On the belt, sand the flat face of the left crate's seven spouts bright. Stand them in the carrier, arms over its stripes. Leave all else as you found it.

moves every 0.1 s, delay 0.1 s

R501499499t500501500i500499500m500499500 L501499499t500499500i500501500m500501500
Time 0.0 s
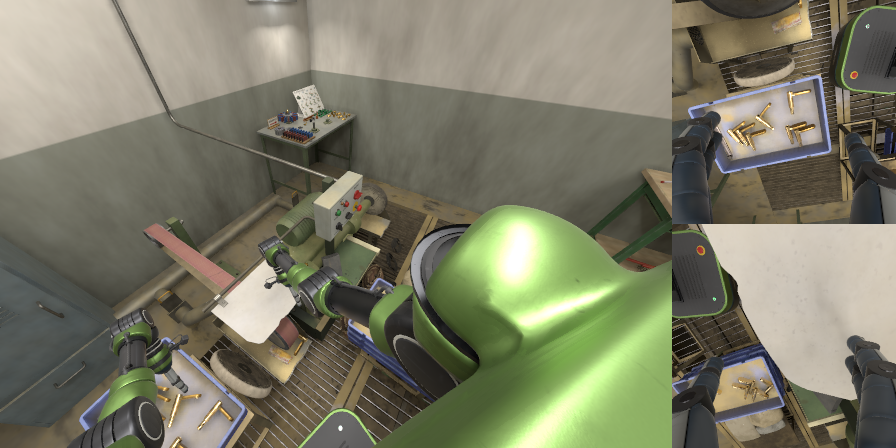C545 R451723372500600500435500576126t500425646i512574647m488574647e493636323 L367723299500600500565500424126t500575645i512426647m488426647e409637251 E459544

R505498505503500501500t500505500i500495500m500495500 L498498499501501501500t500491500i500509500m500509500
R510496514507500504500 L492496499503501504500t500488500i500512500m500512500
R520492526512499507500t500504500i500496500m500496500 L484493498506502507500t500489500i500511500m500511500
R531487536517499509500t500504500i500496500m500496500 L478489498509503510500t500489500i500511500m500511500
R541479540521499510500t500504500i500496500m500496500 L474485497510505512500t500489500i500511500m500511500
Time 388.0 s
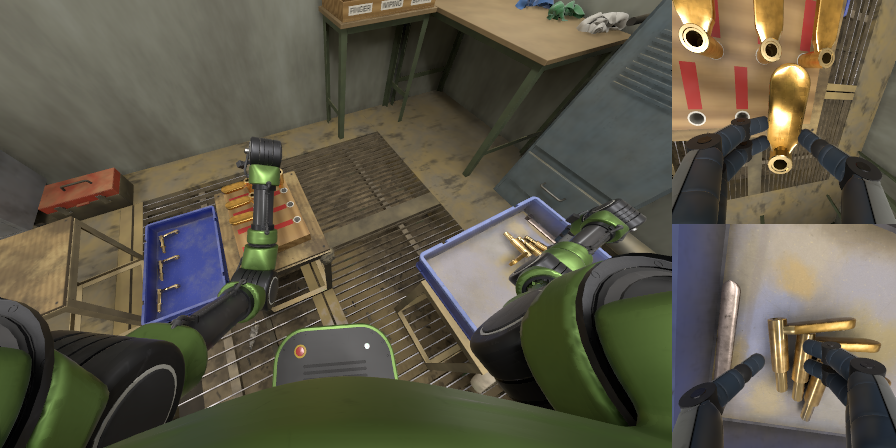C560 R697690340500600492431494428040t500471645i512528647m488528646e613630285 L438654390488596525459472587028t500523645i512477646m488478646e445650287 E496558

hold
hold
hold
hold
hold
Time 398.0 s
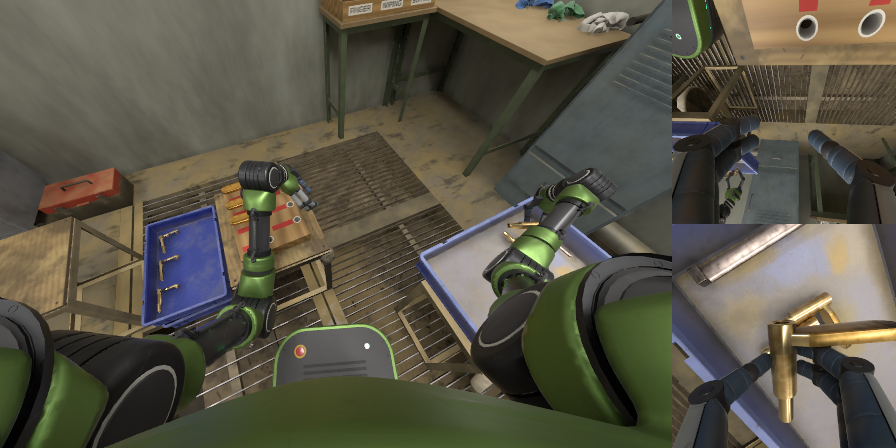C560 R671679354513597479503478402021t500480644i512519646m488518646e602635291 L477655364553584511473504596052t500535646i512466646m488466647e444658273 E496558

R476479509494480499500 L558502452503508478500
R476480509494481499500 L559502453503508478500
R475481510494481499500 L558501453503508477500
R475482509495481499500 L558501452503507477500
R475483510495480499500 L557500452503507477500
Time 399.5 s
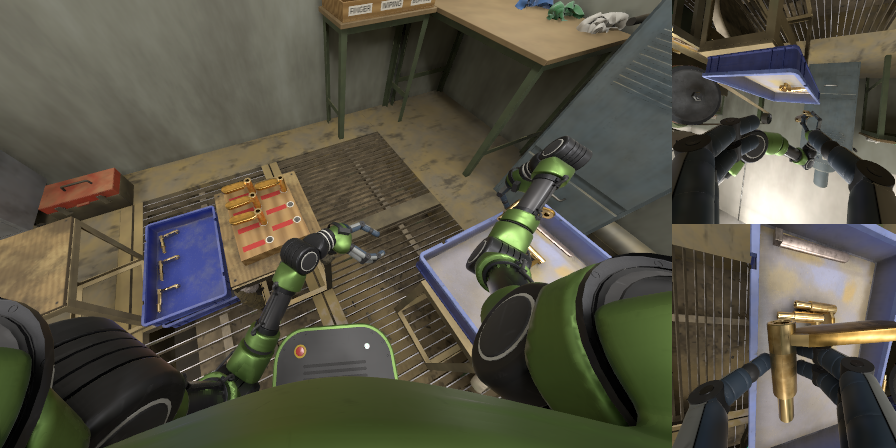C560 R652667363529593477555464424021t500480644i512519646m488518646e594635299 L526656323594535501497503600052t500535646i512466646m488466647e437664232 E496558

hold
B499502496
B495506485
B490512469
B485518454
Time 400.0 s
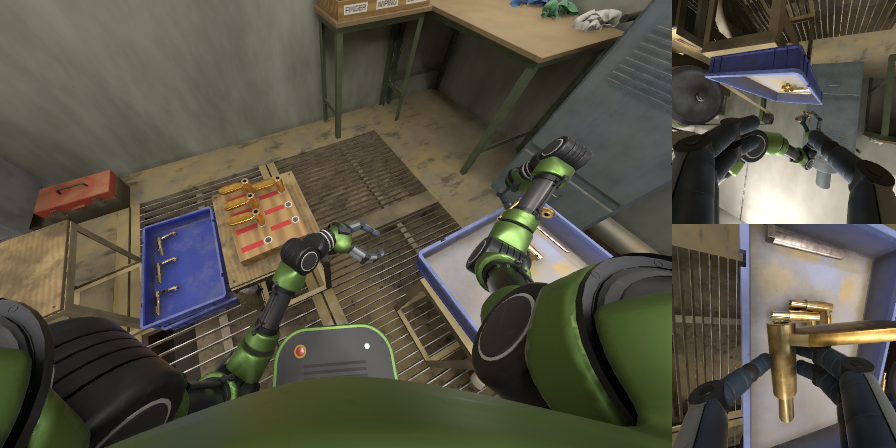C560 R653667361529593476554464424021t500480644i512519646m488517646e593635298 L527656321594535500499504600052t500535646i512466646m488466647e437664231 E496558

B482523442
B480526433
B478529426
B477530424
B478530425
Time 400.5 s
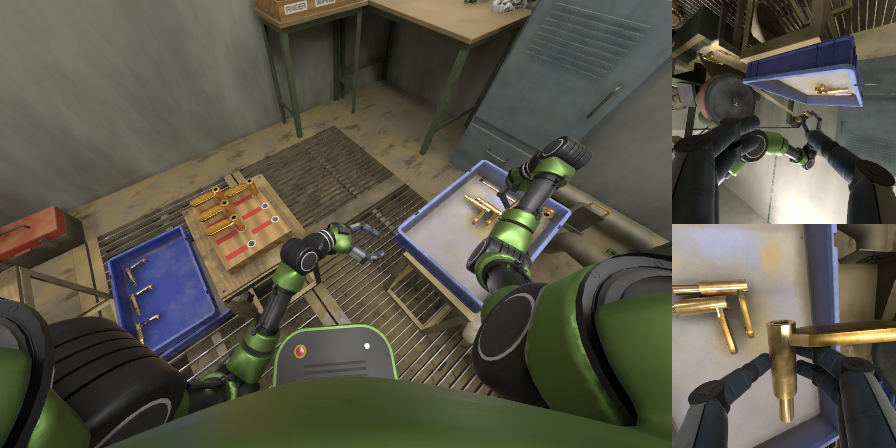C559 R658659358528593476552464423021t500480644i512519646m488517646e598627300 L532648321594535498501503600052t500535646i512466646m488466647e441656233 E496558

B480527431
L499500500 B482524439
R499498501 B485519451
B489514464
B494507480
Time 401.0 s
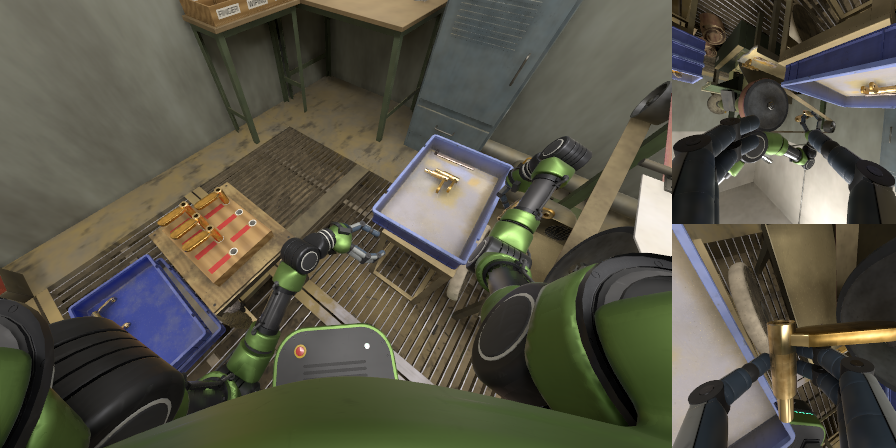C558 R657659361528593476553464423021t500480644i512519646m488517646e598628300 L531648323594535499499503600052t500535646i512466646m488466647e441657234 E496558

hold
hold
R499498500499500499500
R499496498
hold
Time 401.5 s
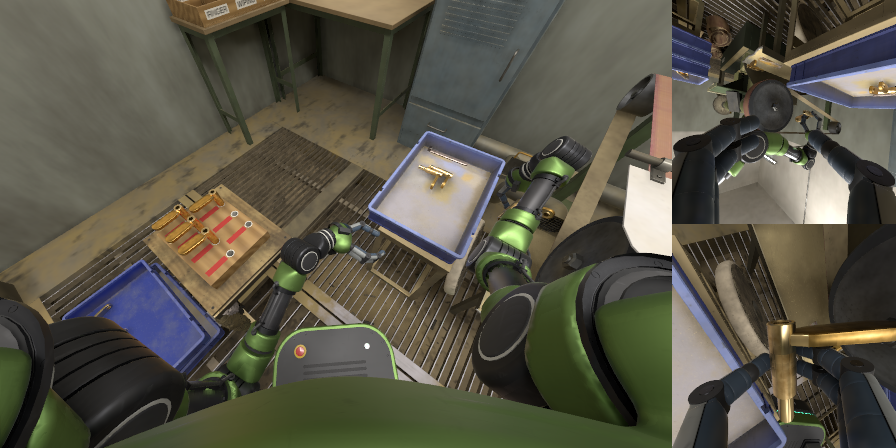C559 R655661366529593477555464425021t500480644i512519646m488517646e597629301 L530650324594535502497504600052t500535646i512466646m488466647e441658233 E496558

hold
hold
hold
hold
hold
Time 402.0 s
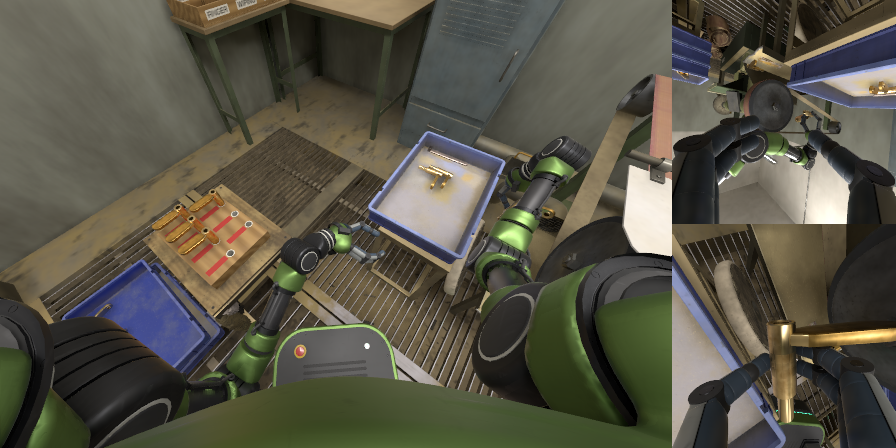C559 R655661365529593476555463425021t500480644i512519646m488517646e597629301 L530650324594535502497503600052t500535646i512466646m488466647e441658233 E496558

hold
hold
hold
hold
hold
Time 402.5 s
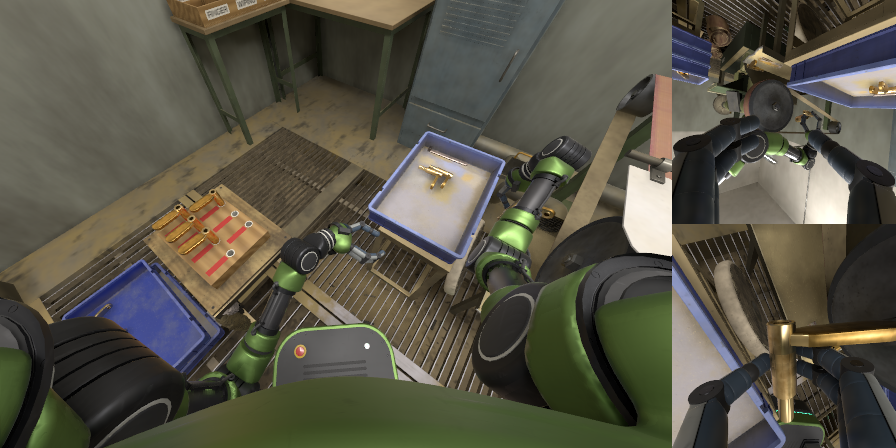C559 R655661365529593476555463425021t500480644i512519646m488517646e597629301 L530650324594535502497503600052t500535646i512466646m488466647e441658233 E496558

hold
hold
hold
hold
hold
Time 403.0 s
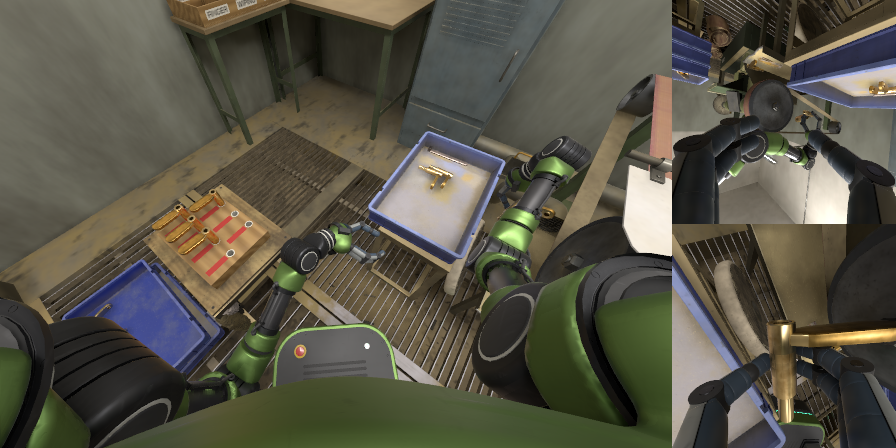C559 R655661365529593476555463425021t500480644i512519646m488517646e597629301 L530650324594535502497503600052t500535646i512466646m488466647e441658233 E496558

hold
hold
hold
hold
hold
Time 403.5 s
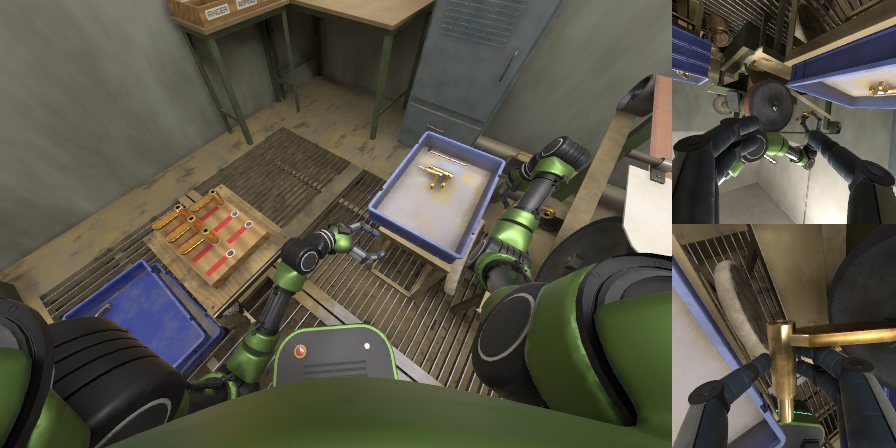C559 R655661365529593476555463425021t500480644i512519646m488517646e597629301 L530650324594535502497503600052t500535646i512466646m488466647e441658233 E496558

hold
hold
R499507491500499500500
R500519481500497500500
R500534467499495500500
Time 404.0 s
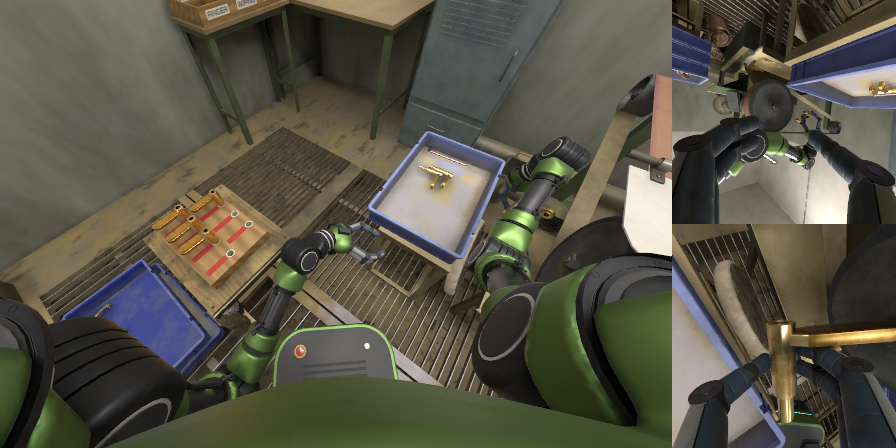C559 R655661365529593477555464425021t500480644i512519646m488517646e597630301 L530650324594535502497503600052t500535646i512466646m488466647e441658233 E496558

R498543458499493501500
R496548450499492501500
R493549446500492501500
R489547443501492501500
R485545442502491501500
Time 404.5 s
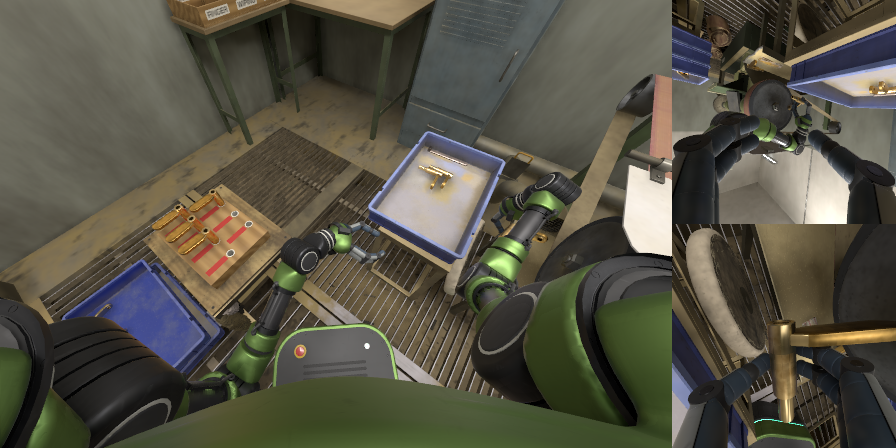C559 R655679348530593479562464431021t500480644i512519646m488517646e592641289 L530650324594535502497503600052t500535646i512466646m488466647e441658233 E496558

R480540440503491501500
R476536439505491501500
R471529437507491500500
R466522436509491500500
R460511436512490499500
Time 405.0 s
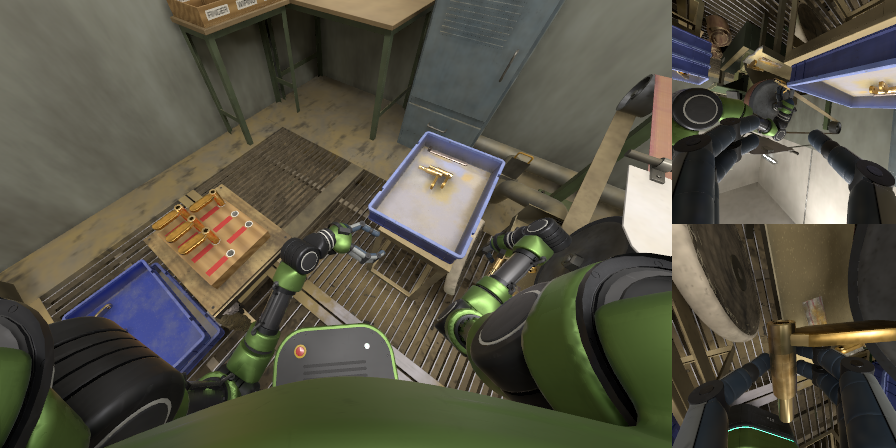C559 R647694325531594489571469437021t500480644i512519646m488517646e579653269 L530650325594535502497503600052t500535646i512466646m488466647e441658233 E496558

R457500439515490498500
R457489446519490496500
R462483455521490495500
R472486464523491494500
R484495472524492494500
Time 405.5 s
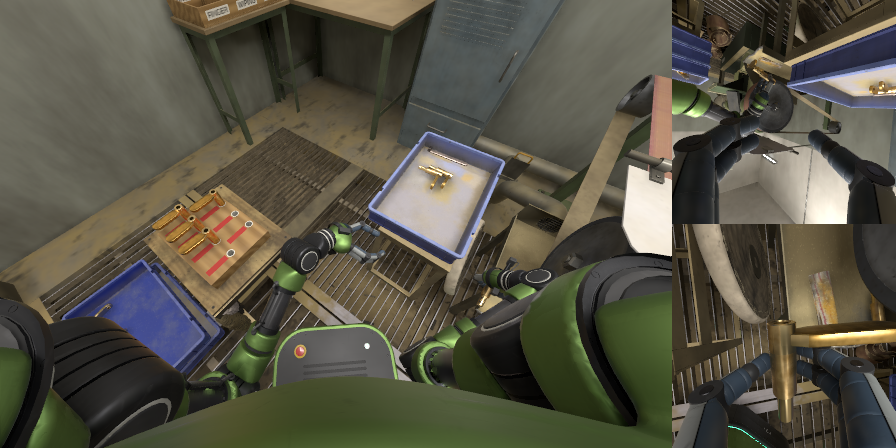C559 R632694305534593515578481441021t500480644i512519646m488517646e555658249 L530650325594535502497503600052t500535646i512466646m488466647e441658234 E496558

R500513475525495494500
R515528475524497494500
R530537471521500494500
R541536467517501495500
R547524465511502496500
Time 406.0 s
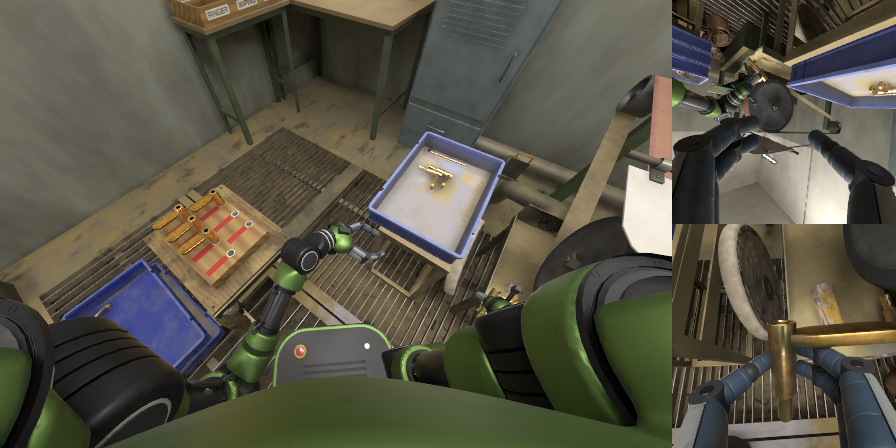C559 R635701296538581545581494442021t500480644i512519646m488517646e543657246 L530650325594535502497503600052t500535646i512466646m488466647e442658234 E496558

R548511466
R543501470
R536496476
R526496482
R519496486
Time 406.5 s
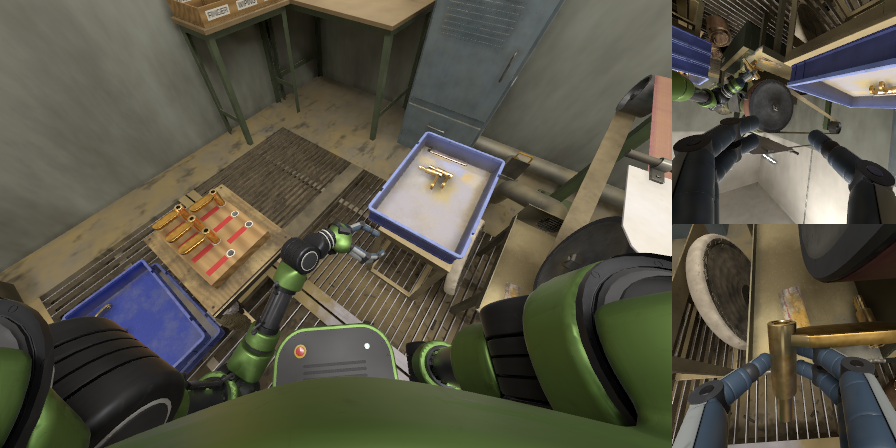C559 R652706284541576550580496440021t500480644i512519646m488517646e556658249 L530650325594535502497503600052t500535646i512466646m488466647e441658234 E496558

R512497491
R506497495
hold
hold
hold
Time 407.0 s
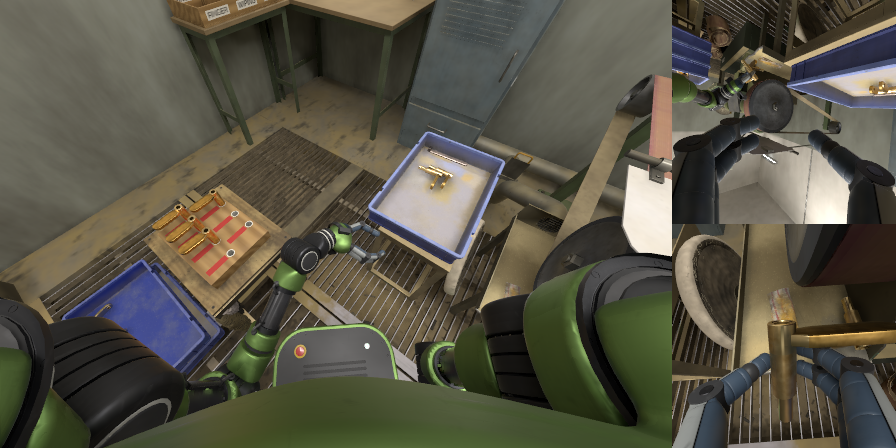C559 R656705282541577550580496440021t500480644i512519646m488517646e561658248 L530650325594535502497503600052t500535646i512466646m488466647e441658234 E496558

Rt500522490i500481493m500482492
Rt500529485i500476490m500476489
Rt500529485i500475489
hold
Rt500528486m500475488
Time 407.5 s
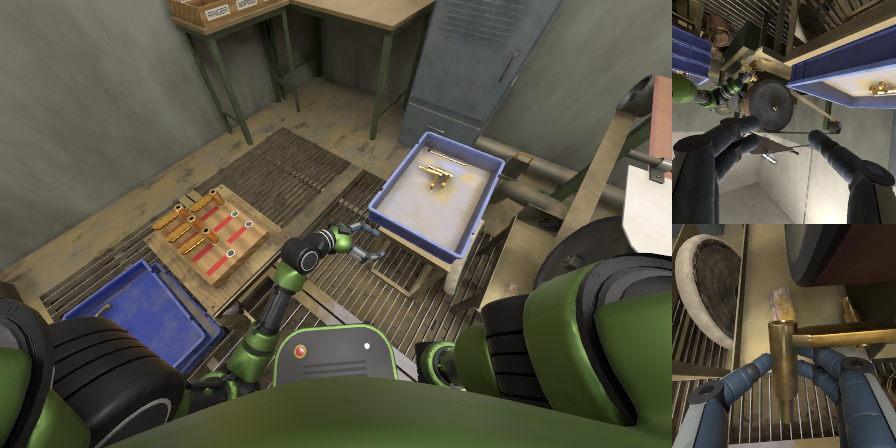C559 R656705282541577550580496440020t500481644i512519646m488518646e561658248 L530650325594535502497503600052t500535646i512466646m488466647e441658234 E496558

hold
hold
hold
hold
hold
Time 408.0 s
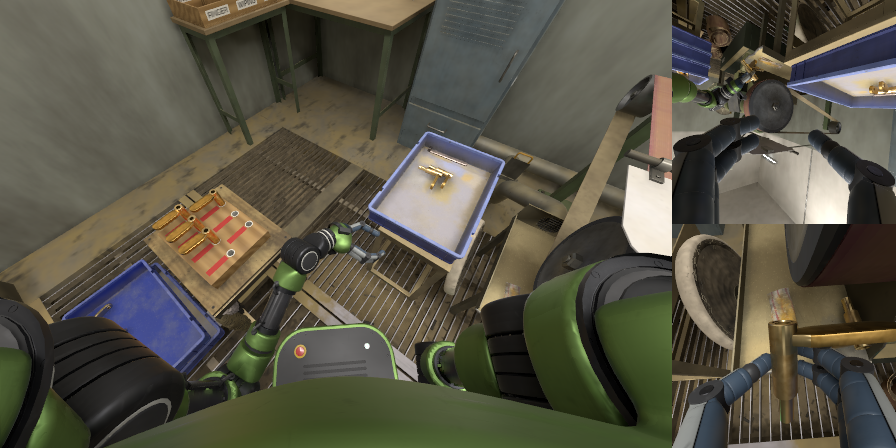C559 R656705282541577550580496440020t500481644i512519646m488517646e561658248 L530650325594535502497503600052t500535646i512466646m488466647e441658234 E496558

hold
hold
hold
hold
hold
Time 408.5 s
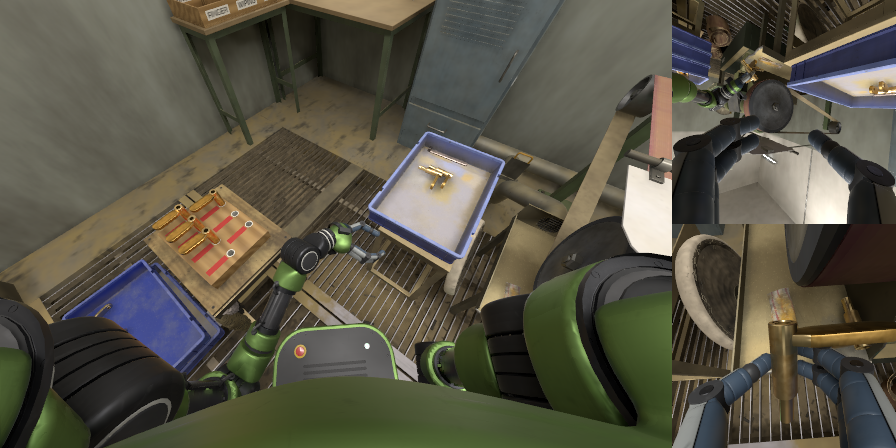C559 R656705282541577550580496440020t500481644i512519646m488517646e561658248 L530650325594535502497503600052t500535646i512466646m488466647e441658234 E496558

hold
hold
hold
hold
hold
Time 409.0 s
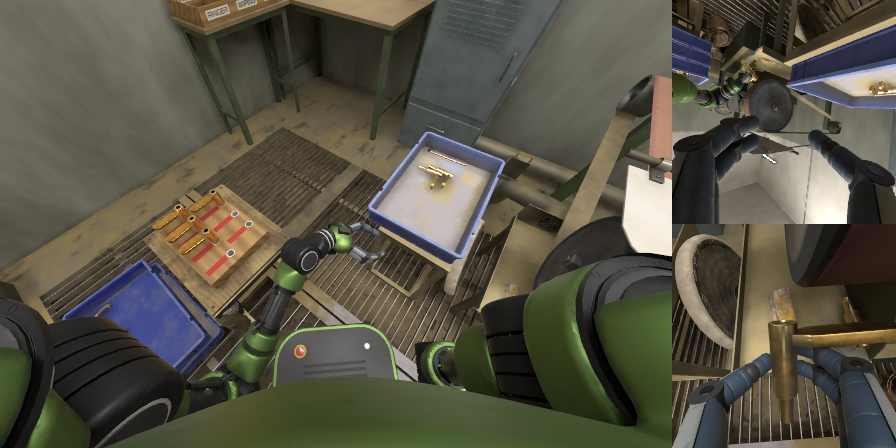C559 R656705282541577550580496440020t500481644i512519646m488517646e561658248 L530650325594535502497503600052t500535646i512466646m488466647e441658234 E496558

R503493504502499498500
R506488508504499497500
R508485512
R508485512
R507486510
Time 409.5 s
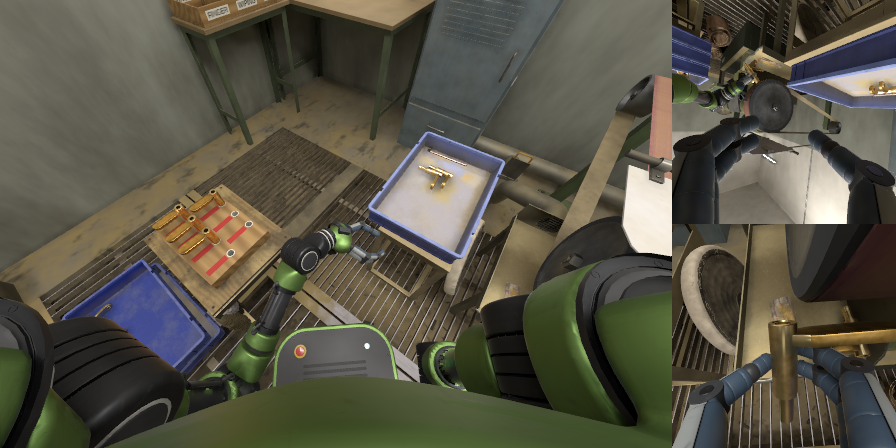C559 R658703284542574552580496441020t500481644i512519646m488517646e562658248 L530650325594535502497503600052t500535646i512466646m488466647e441658234 E496558

R506488508
R505490506
R503492504
R501493502t500527487i500474488
R500493500
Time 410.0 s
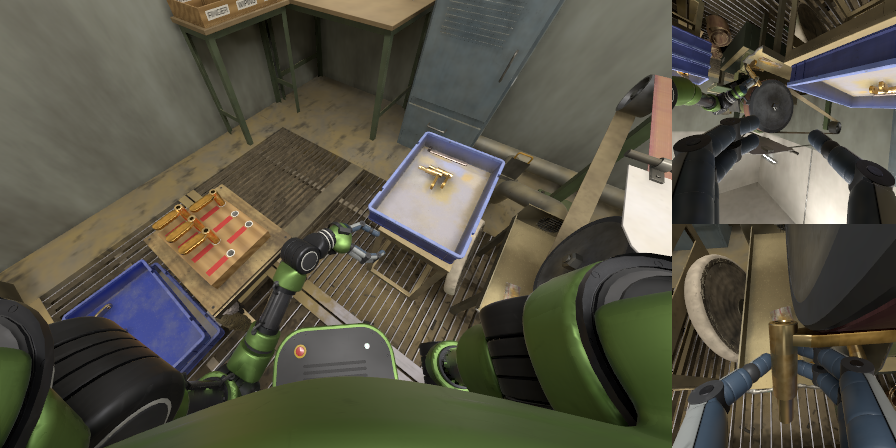C559 R660700287542574552580496441020t500481644i512519646m488517646e564658249 L530650325594535502497503600052t500535646i512466646m488466647e441658234 E496558

hold
hold
hold
hold
hold
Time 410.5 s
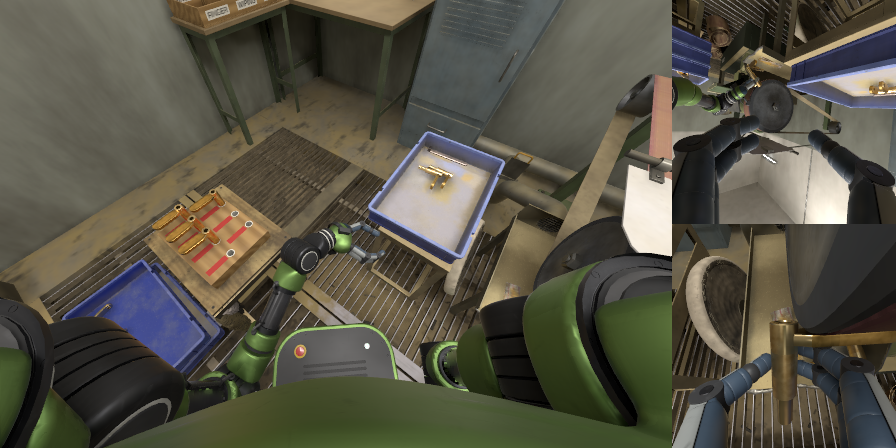C559 R660699287542574553580497440020t500481644i512519647m488517646e565658249 L530650325594535502497503600052t500535646i512466646m488466647e441658234 E496558

hold
hold
hold
hold
R500497500
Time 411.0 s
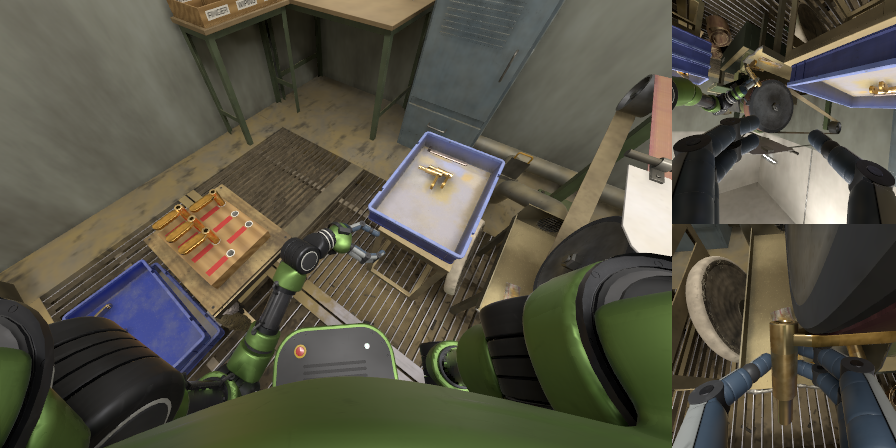C559 R660699287542574553580497440020t500481644i512519647m488517646e565658249 L530650325594535502497503600052t500535646i512466646m488466647e441658234 E496558

R500498501
R501498502
R501499502
hold
hold
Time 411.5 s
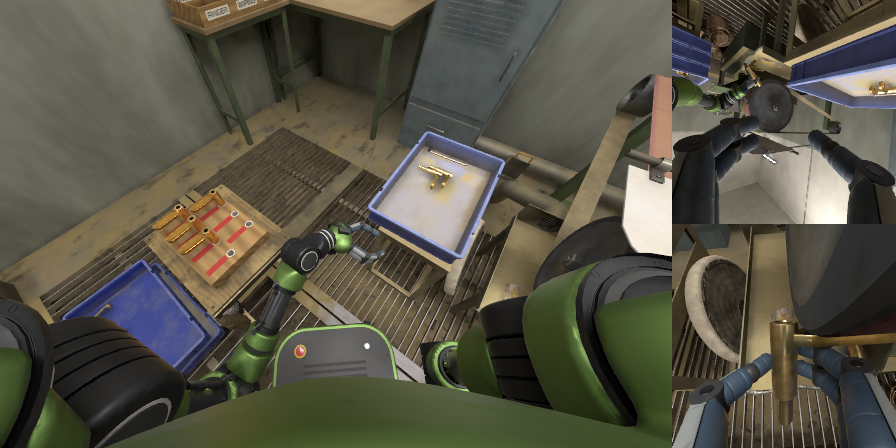C559 R660699288542574552580497440020t500481644i512519647m488517646e565658249 L530650325594535502497503600052t500535646i512466646m488466647e441658234 E496558

hold
hold
hold
Rt500527488i500472487
hold
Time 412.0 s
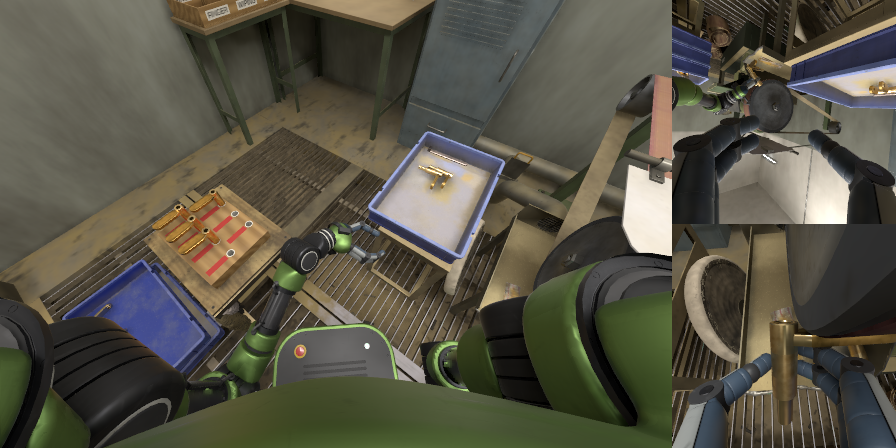C559 R660700288542574552580497440020t500481644i512519647m488517646e565658249 L530650325594535502497503600052t500535646i512466646m488466647e441658234 E496558

hold
hold
hold
hold
hold
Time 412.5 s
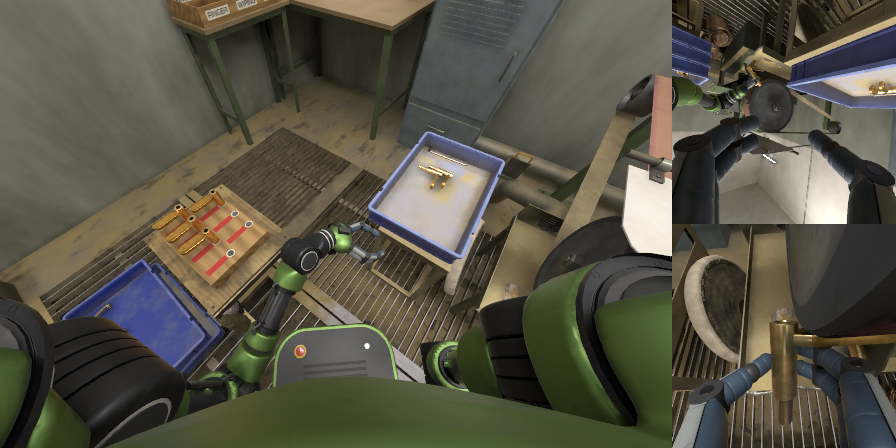C559 R660700288542574552580497440020t500481644i512519647m488517646e565658249 L530650325594535502497503600052t500535646i512466646m488466647e441658234 E496558

hold
R500497500
hold
R501498500
hold
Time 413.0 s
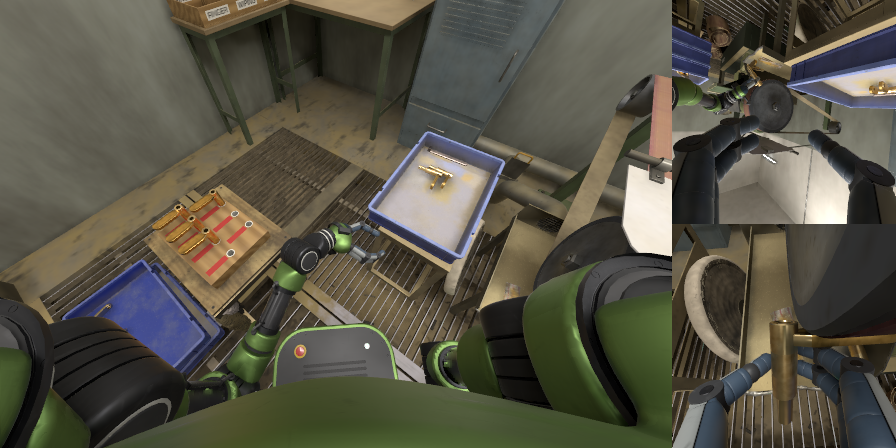C559 R660700288542574553580497440020t500481644i512519647m488517646e565658249 L530650325594535502497503600052t500535646i512466646m488466647e441658234 E496558

R500497500
hold
hold
hold
hold
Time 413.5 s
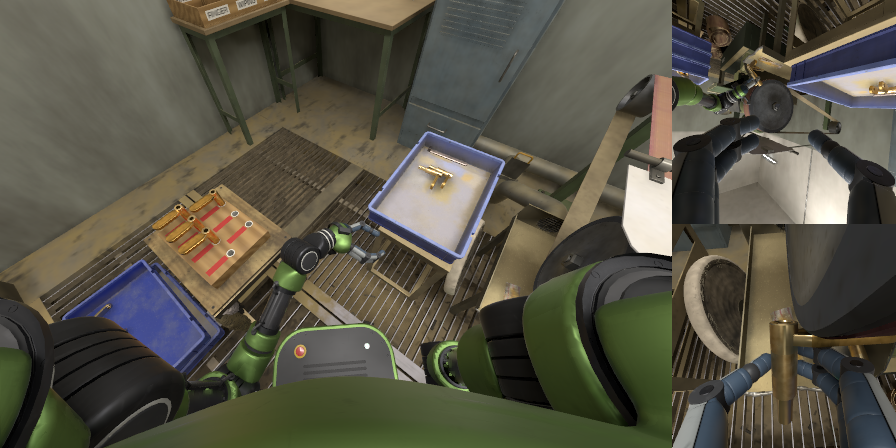C559 R661700288542574553580497440020t500481644i512519647m488517646e565658249 L530650325594535502497503600052t500535646i512466646m488466647e441658234 E496558

hold
hold
hold
hold
hold
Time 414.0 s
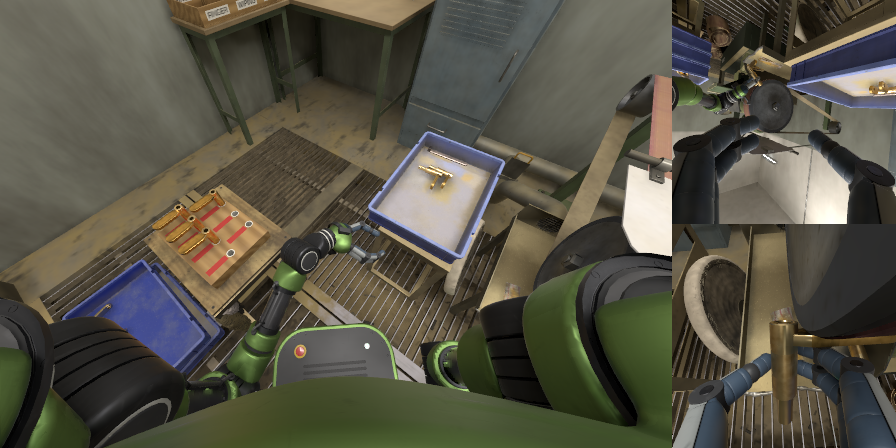C559 R660700288542574553580497440020t500481644i512519647m488517646e565658249 L530650325594535502497503600052t500535646i512466646m488466647e441658234 E496558

R499495499
R499494498
hold
hold
hold
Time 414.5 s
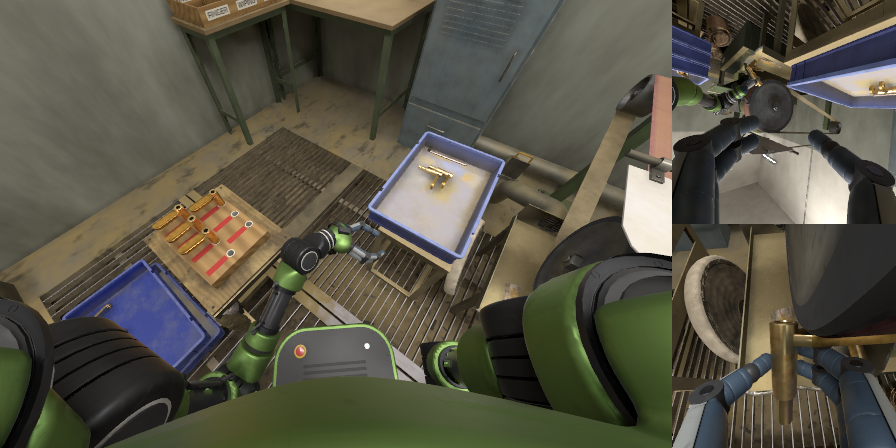C559 R660700288542574553580497440020t500481644i512519647m488517646e565658249 L530650325594535502497503600052t500535646i512466646m488466647e441658234 E496558

hold
hold
hold
hold
hold
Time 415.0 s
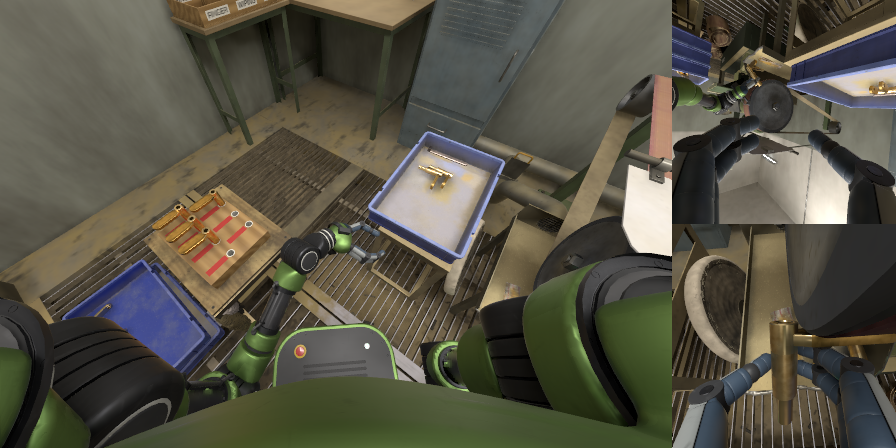C559 R660700288542574553580497440020t500481644i512519647m488517646e565658249 L530650325594535502497503600052t500535646i512466646m488466647e441658234 E496558

hold
hold
hold
hold
hold
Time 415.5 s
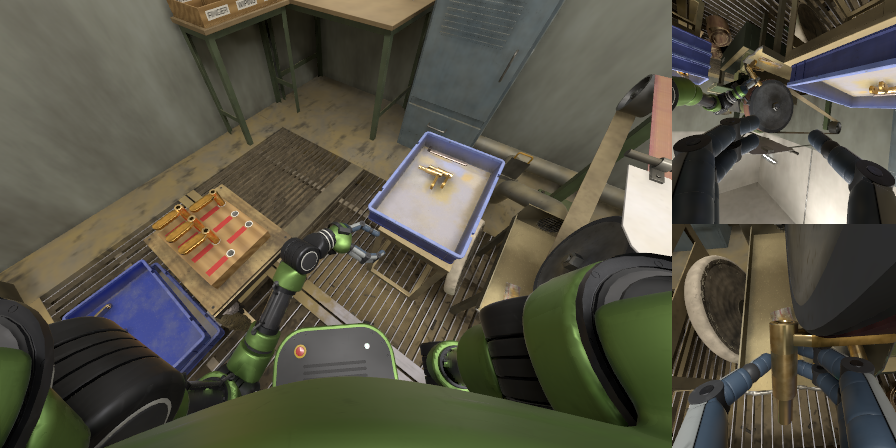C559 R660700288542574553580497440020t500481644i512519647m488517646e565658249 L530650325594535502497503600052t500535646i512466646m488466647e441658234 E496558

hold
hold
hold
hold
hold
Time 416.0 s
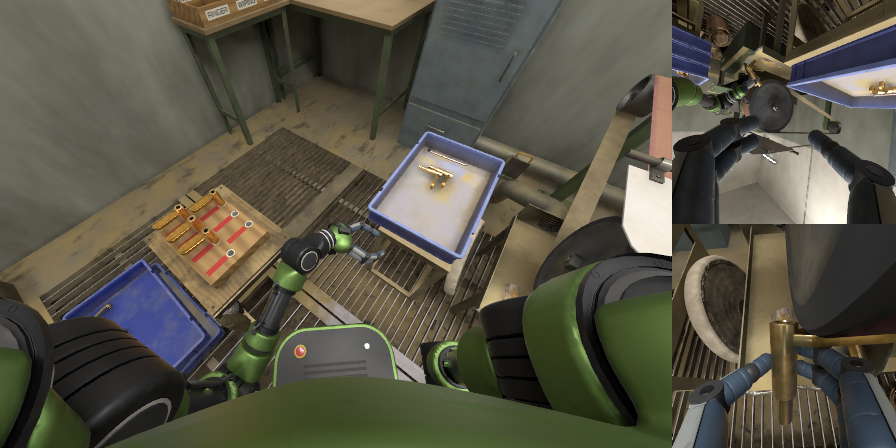C559 R660700288542574553580497440020t500481644i512519647m488517646e565658249 L530650325594535502497503600052t500535646i512466646m488466647e441658234 E496558

Rt500526489i500472486m500475488
hold
hold
hold
hold
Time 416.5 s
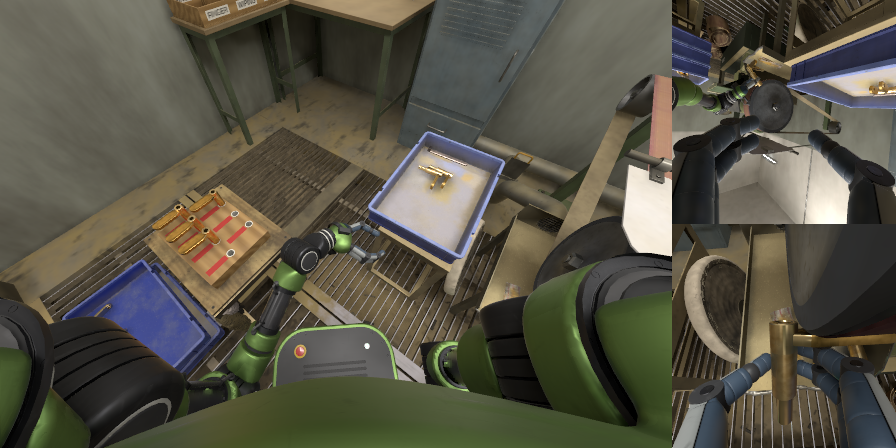C559 R660700288542574553580497440020t500481644i512519647m488517646e565658249 L530650325594535502497503600052t500535646i512466646m488466647e441658234 E496558

hold
hold
hold
hold
hold
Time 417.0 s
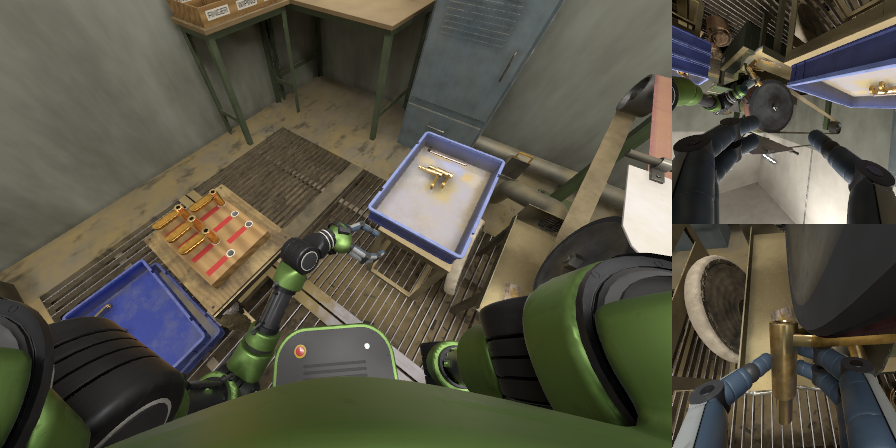C559 R660700288542574553580497440020t500481644i512519647m488517646e565658249 L530650325594535502497503600052t500535646i512466646m488466647e441658234 E496558

hold
hold
hold
hold
hold
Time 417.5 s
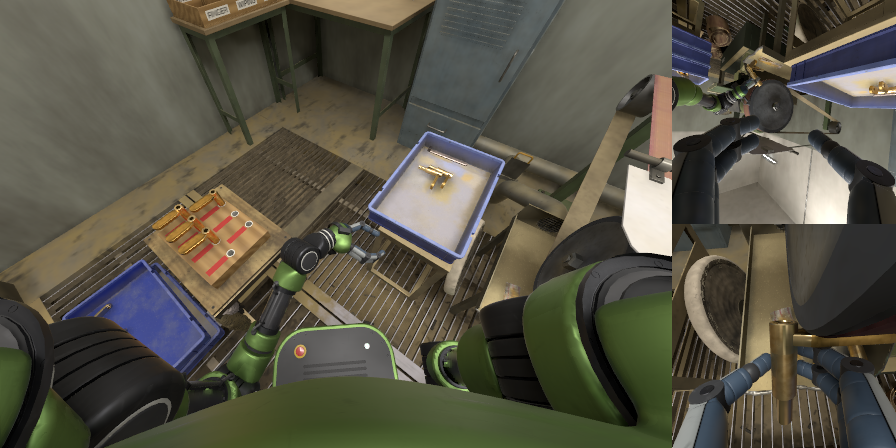C559 R660700288542574553580497440020t500481644i512519647m488517646e565658249 L530650325594535502497503600052t500535646i512466646m488466647e441658234 E496558

hold
hold
hold
hold
R499494498
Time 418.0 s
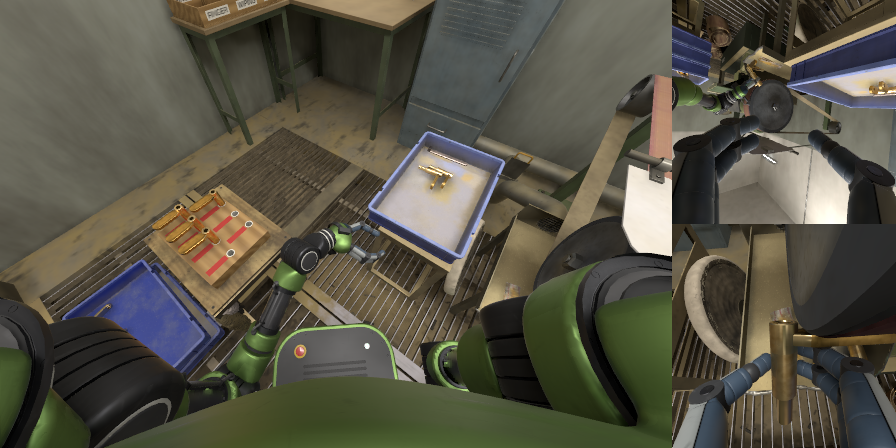C559 R660700288542574553580497440020t500481644i512519647m488517646e565658249 L530650325594535502497503600052t500535646i512466646m488466647e441658234 E496558

R498493497
R497491497
R497491497
R497491496
R497491496
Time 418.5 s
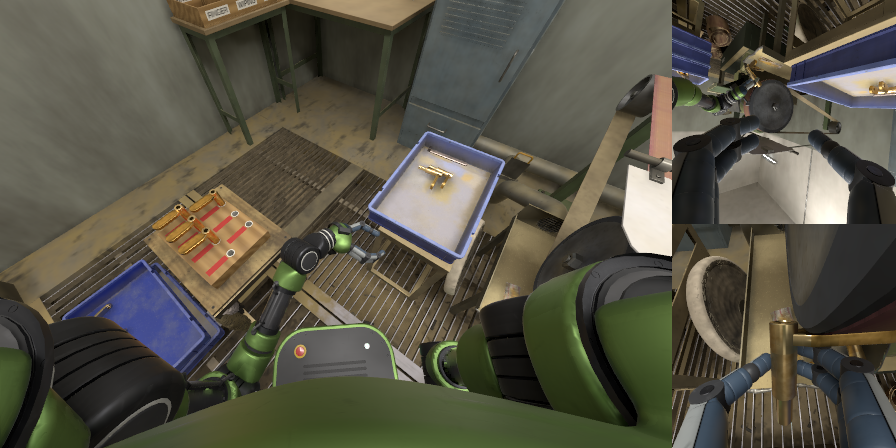C559 R660698287542574553580497440020t500481644i512519647m488517646e564658249 L530650325594535502497503600052t500535646i512466646m488466647e441658234 E496558

R497491496
R497491497
R497491497
hold
hold
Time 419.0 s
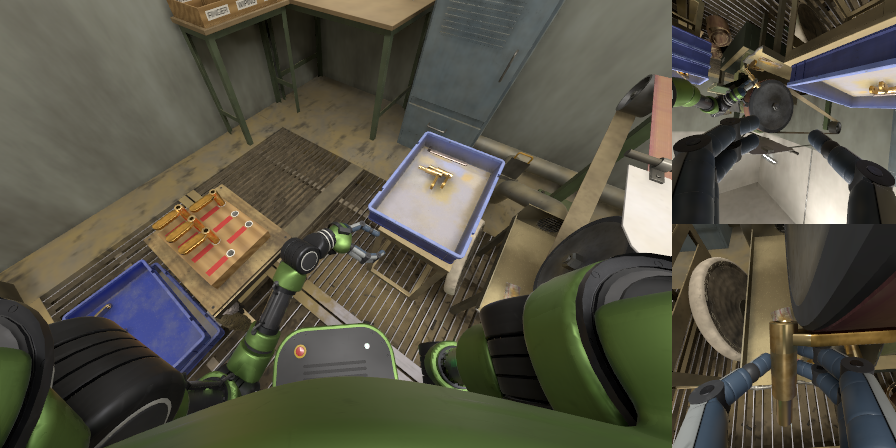C559 R659696286542574552580497440020t500481644i512519647m488517646e564658249 L530650325594535502497503600052t500535646i512466646m488466647e441658234 E496558

hold
hold
hold
hold
hold
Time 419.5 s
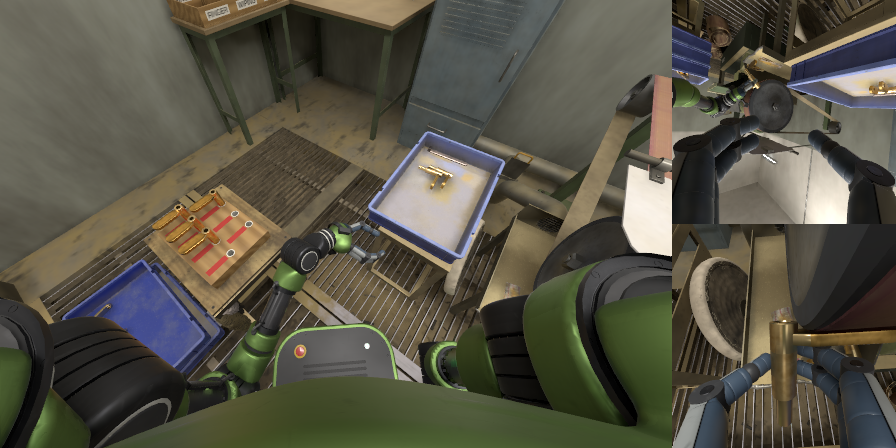C559 R659696286542574552580497440020t500481644i512519647m488517646e563658248 L530650325594535502497503600052t500535646i512466646m488466647e441658234 E496558

Ri500471485
hold
hold
R500497500
R500498500
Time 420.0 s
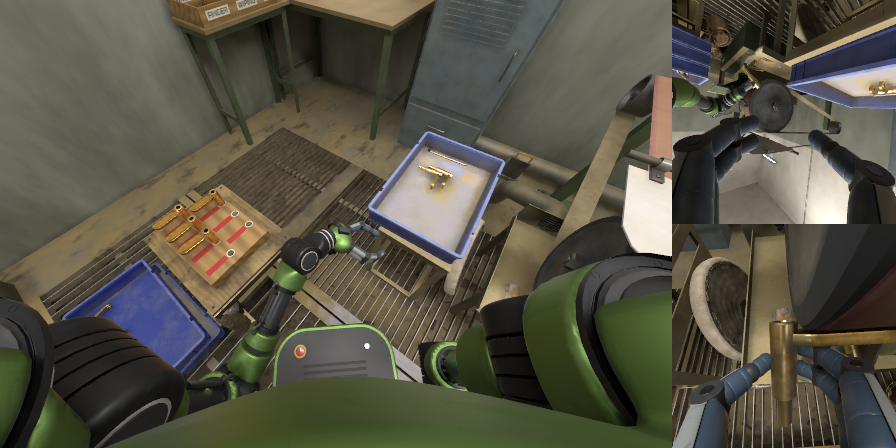C559 R659696286542574552580497440020t500481644i512519647m488517646e563658248 L530650325594535502497503600052t500535646i512466646m488466647e441658234 E496558

R500499501
R501500501
hold
hold
R499498500
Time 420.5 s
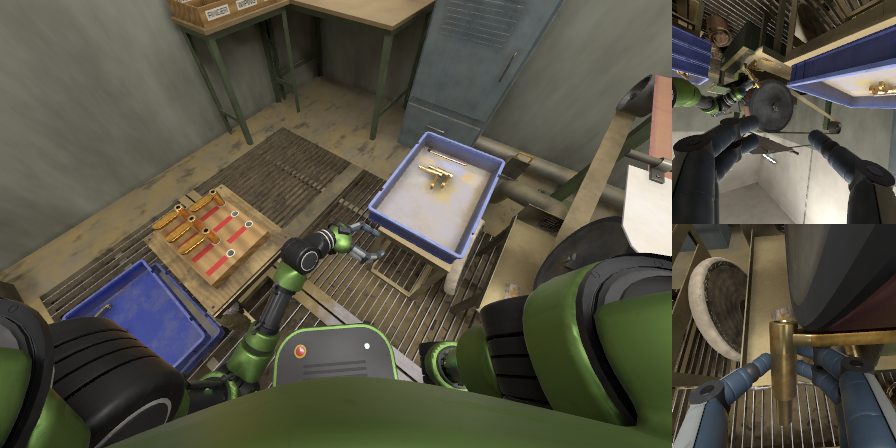C559 R659697286542574552580497440020t500481644i512519647m488517646e564658248 L530650325594535502497503600052t500535646i512466646m488466647e441658234 E496558

hold
hold
hold
hold
hold
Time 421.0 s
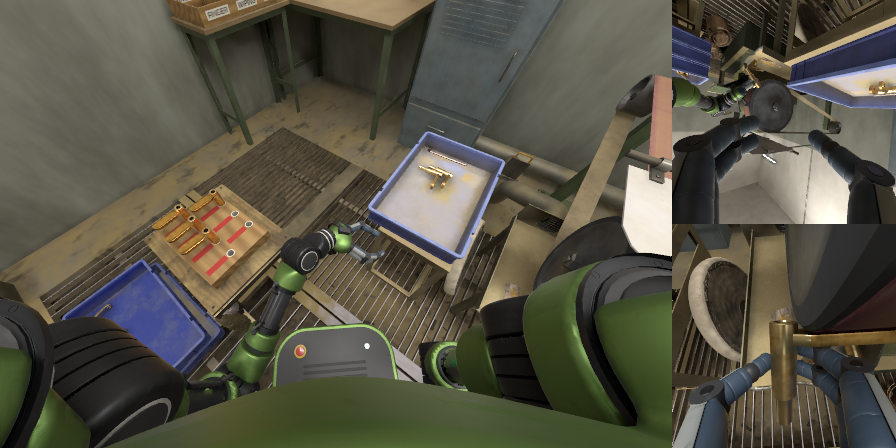C559 R659697286542574553580497440020t500481644i512519647m488517646e564658249 L530650325594535502497503600052t500535646i512466646m488466647e441658234 E496558

hold
hold
hold
hold
hold
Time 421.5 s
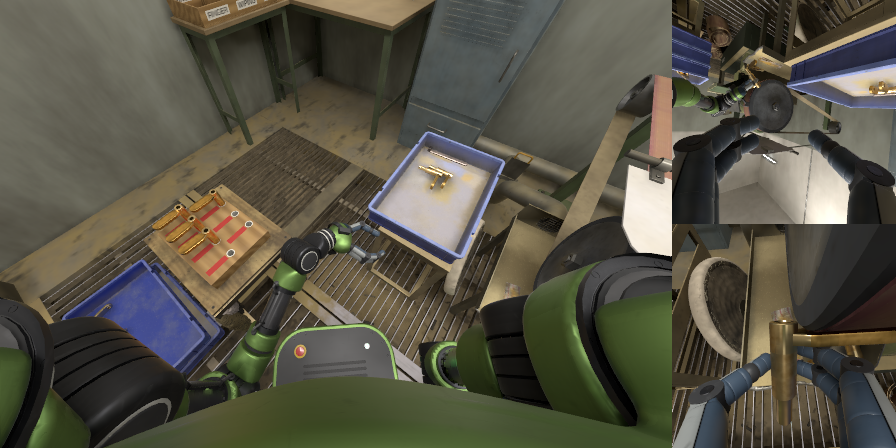C559 R659697286542574553580497440020t500481644i512519646m488517646e564658249 L530650325594535502497503600052t500535646i512466646m488466647e441658234 E496558

hold
hold
hold
hold
hold
